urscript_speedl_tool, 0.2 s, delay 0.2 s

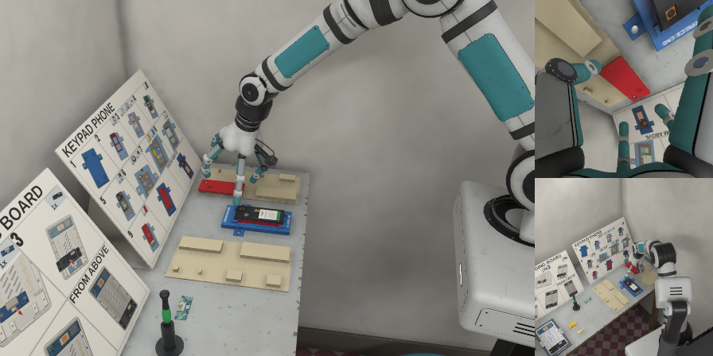R -64 613 965, -26 95 16, -95 -28 11, 105, tips 0 -61 146, 113 -37 129, 35 49 147, -36 49 147, -112 -36 130. Camera 1439, 3 55 84, 100 -5 0

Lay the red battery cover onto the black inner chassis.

speedl(in_tool([0.002, 0.005, 0.075, 0.51, 0.22, -0.01]), a=5)
rq_move(81)
set_thumb([0.000, 0.000, 0.000])
set_index([0.000, 0.000, 0.000])
set_middle([0.000, 0.000, 0.000])
set_ring([0.000, 0.000, 0.000])
set_little([0.000, 0.000, 0.000])
